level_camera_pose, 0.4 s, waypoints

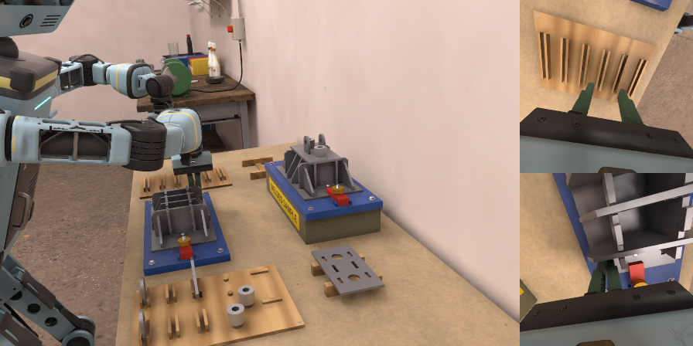R -222 483 1216, 0 100 -1, -97 0 -23, 5. L -343 406 1476, 0 100 -1, -97 0 -24, 43. Base. Camera 536, -2 33 94, 100 7 0
R444621554500600499403500477005 L414602619500600499403500476043 B500500500

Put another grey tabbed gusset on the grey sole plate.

R445621554500600499403500477000
